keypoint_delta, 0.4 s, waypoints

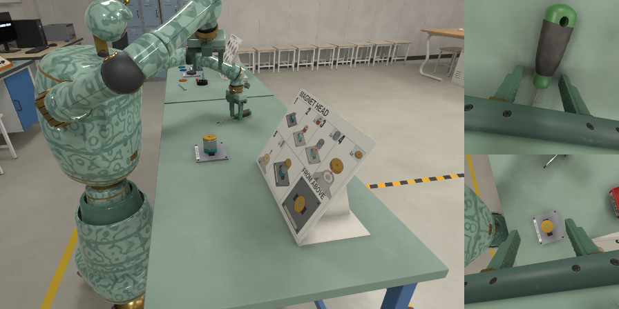R -84 199 974, -6 84 54, 100 1 8, 70. L 9 523 1363, -1 100 0, 59 1 -81, 56. Base. Camera 540, -1 48 88, 100 2 0

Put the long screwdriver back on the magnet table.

R500500500 L499450498502501497496500505 B500500500
